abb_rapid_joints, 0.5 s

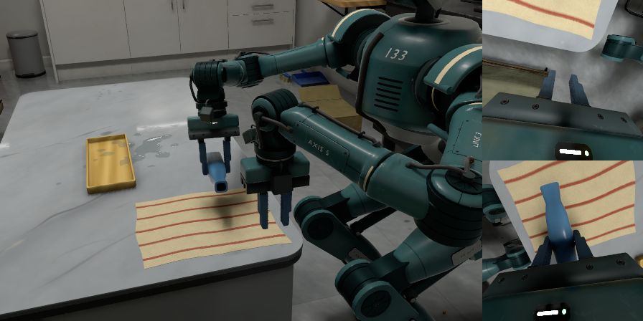R joints 72 27 -68 95 81 -91 -22, 476 -48 96, 2 26 -97, 100 -7 1, 40. L joints 76 51 -70 113 85 -102 -30, 419 211 114, 0 0 -100, -100 0 0, 28. Torso joints 72. Base. Camera 638 896 589, -20 -87 -44, -97 24 -2
T_ROB_R: MoveAbsJ [72.4,27.1,-68.2,95.5,80.6,-90.7,-22.1], vmax, fine, tool0;
T_ROB_R: g_MoveTo 40.0;
T_ROB_L: MoveAbsJ [75.9,50.7,-69.9,113.0,85.5,-101.8,-29.8], vmax, fine, tool0;
T_ROB_L: g_MoveTo 27.9;
Set_torso [71.5];
Set_base [0.0,0.0,0.0];

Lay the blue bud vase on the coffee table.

T_ROB_R: MoveAbsJ [74.3,16.7,-69.6,85.4,79.8,-90.5,-27.4], vmax, fine, tool0;
T_ROB_R: g_MoveTo 30.4;
Set_base [0.0,-0.1,0.0];
